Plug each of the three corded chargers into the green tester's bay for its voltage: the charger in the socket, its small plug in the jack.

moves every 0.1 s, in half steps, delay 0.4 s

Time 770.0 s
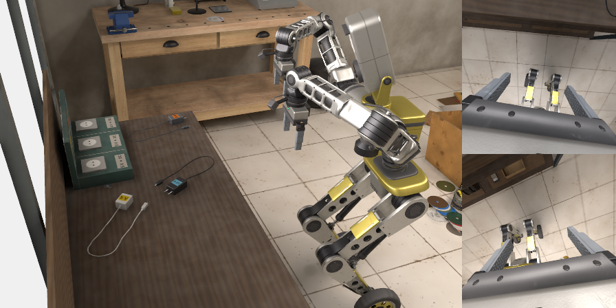C534 R554688650500600500480500598110e598639707 L554687555500600500480500598110e601644502

hold
B504500499
B513500498
B526500496
B538500495
B548500493
B556499492
B560499491
B562500490
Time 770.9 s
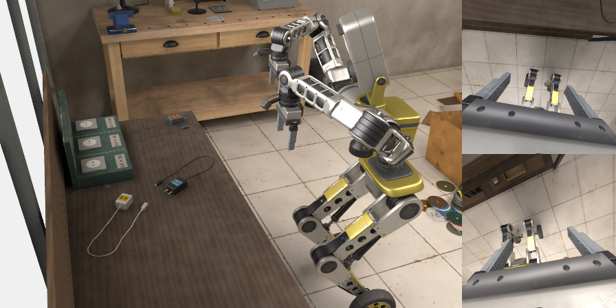C534 R544687649500600500481500598110e589640706 L543687554500600500481500598110e589644500

B560500490
B556499492
B550499493
B541500494
B530500495
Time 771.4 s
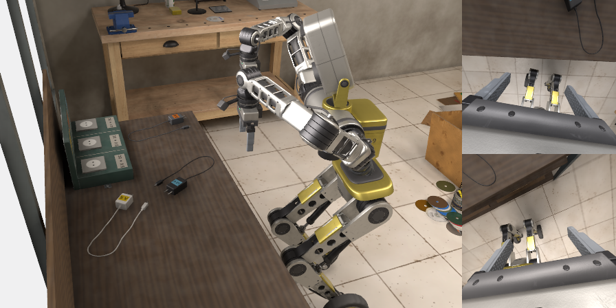C534 R514688646500600500485500599110e560640702 L509687552500600500485500599110e553644496

B517500497
B506500500
B500500505
B499500513
B500500521
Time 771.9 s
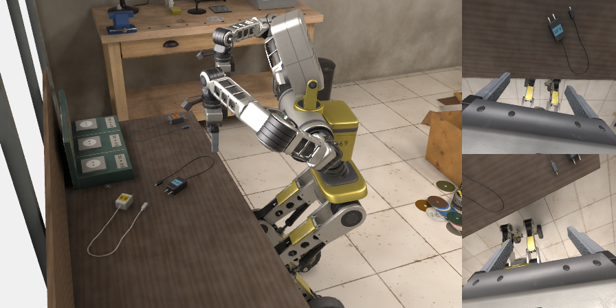C534 R494688645500600500487500599110e542639700 L488687551500600500487500599110e531644494

B500500529
L500500498 B501500537
R500500498 B501500544
B501500550
B501500556
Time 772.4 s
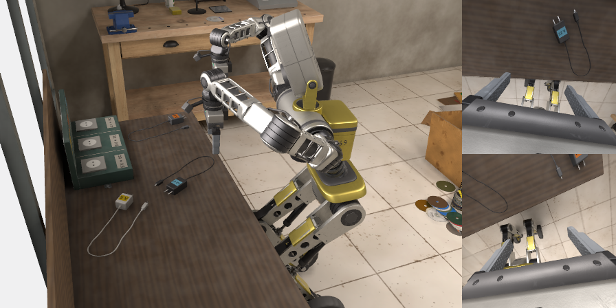C534 R491688640500600500481500598110e536639697 L491687546500600500481500598110e537644492

B501500562
B500500567
B500500571
L502500500 B501500574
B501500577
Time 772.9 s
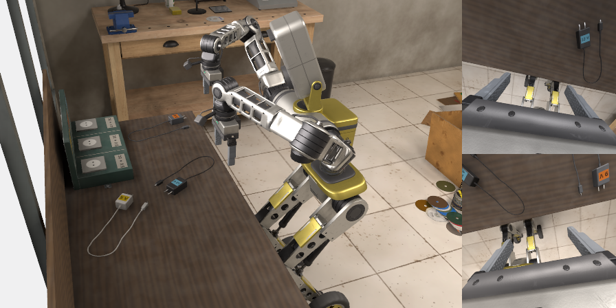C534 R483688621500600500461500592110e515639686 L502687528500600500461500592110e558644485

R498500498 B501500579
B500500580
B500500581
B501500581
B501500579
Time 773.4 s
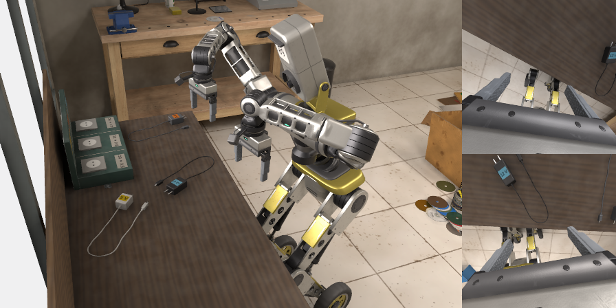C534 R479688592500600500436500577110e490639662 L523687508500600500436500577110e590644483

B501500577
B501500574
B501500571
B500500566
R500500502 B500500561
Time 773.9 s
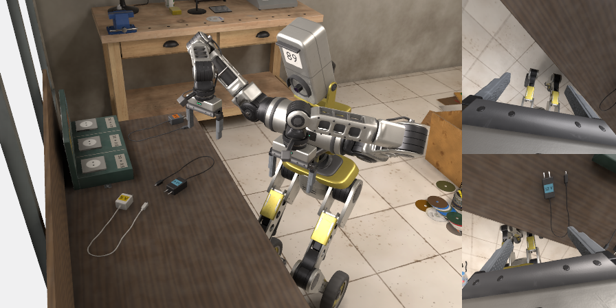C534 R483688563500600500418500557110e475639638 L549687496500600500417500556110e617644489

B500500556
B501500550
B501500543
B500500536
B500500528
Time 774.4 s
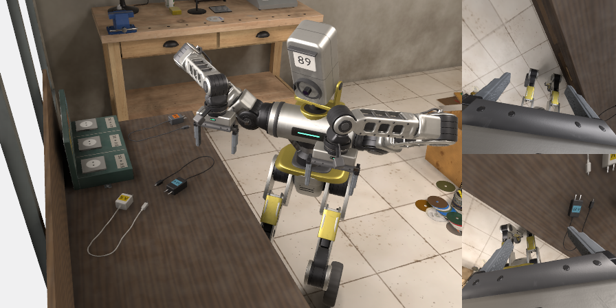C534 R494688538500600500405500531110e466639604 L576687491500600500405500531110e646644505

R500500502 B500500520
L498500500 B500500513
R498500502 L498500500
hold
hold
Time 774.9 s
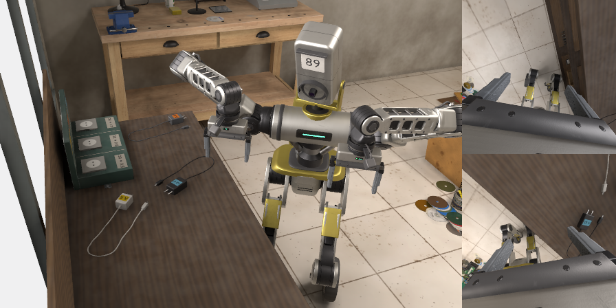C534 R502688527500600500402500519110e465639589 L589687491500600500402500519110e657644514

hold
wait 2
R504502498500502496500
R512504497501508492500
R520508496501514486500
R527510492502520480500e500500500
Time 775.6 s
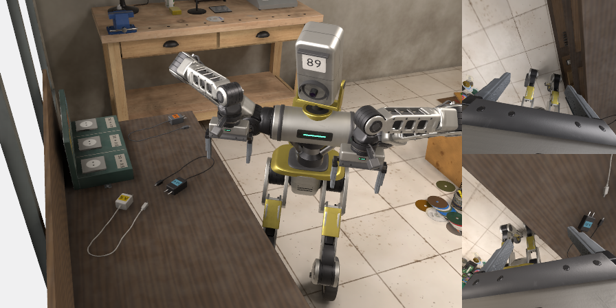C534 R502688526500600500402500518110e465640588 L590687491500600500402500518110e657644515

R533510489502526474500e502498502
R541508485503532468500e500500502
R548506482505540462500e498504500
R552502476509548459500e496504498
R553496468512554455500e496504498
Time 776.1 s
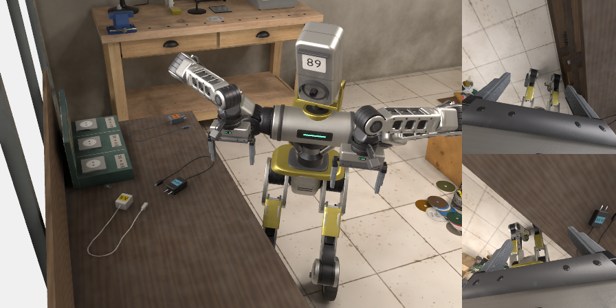C534 R506689525511599500405510528110e465640588 L590687491500600500402500518110e657644515

R550490458516562449500e496504500
R543482447521570446500e496506500
R531478436525578442500e494506499
R514474425529584438500e494506501
R493474413536590433500e496506500
